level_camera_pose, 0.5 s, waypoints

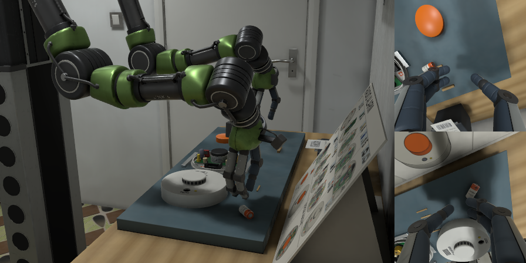R 89 358 803, -3 100 0, -58 -2 -81, 23, tips 0 -20 146, 12 19 147, -12 20 147. L 196 324 1244, 0 100 0, 76 0 65, 39, tips 0 28 146, 12 -27 146, -12 -27 147. Base. Camera 431, -1 28 96, 100 3 0
R522590451497600500442498419023t500500500i500500500m500500500 L549581561500600500576500565039t500500500i500500500m500500500 B500500500

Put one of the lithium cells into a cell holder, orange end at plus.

R523592442500600500408500461023 L549581561500600500576500565038t500500501m500499500
